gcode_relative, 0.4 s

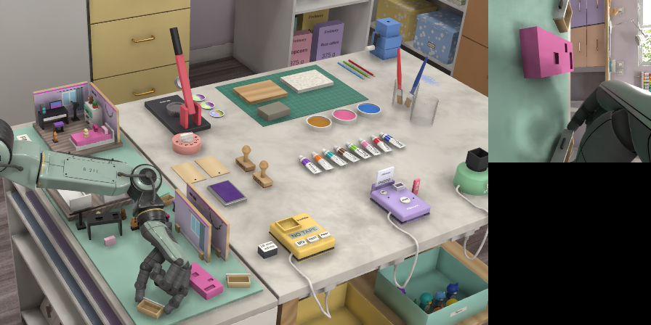R 545 -259 791, -51 -50 -71, 70 -72 0, 32, tips 20 20 148, 20 91 150, 8 52 83, -13 48 74. Camera 251 -1519 1951, 30 79 -53, 95 -32 5

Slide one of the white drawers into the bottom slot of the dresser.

G91 G1 X0.0 Y0.0 Z4.4 A0.0 B0.0 C0.0 S17.6
M100 (middle) 0.0 0.1 -4.3
M100 (ring) 0.0 1.2 -3.2
